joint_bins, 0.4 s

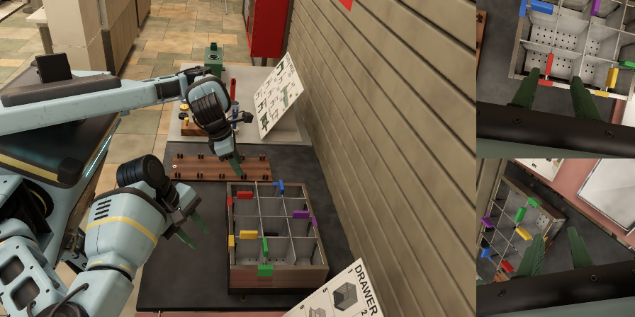R joints 120 48 -76 136 -104 96 126, 427 -167 292, 53 5 -84, -53 -76 -38, 33. L joints 116 32 -76 114 -107 101 84, 503 120 276, 44 4 -90, 11 -99 1, 44. Torso joints 446. Base. Camera 505 -709 938, -1 79 -61, 100 6 7

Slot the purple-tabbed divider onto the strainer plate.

done
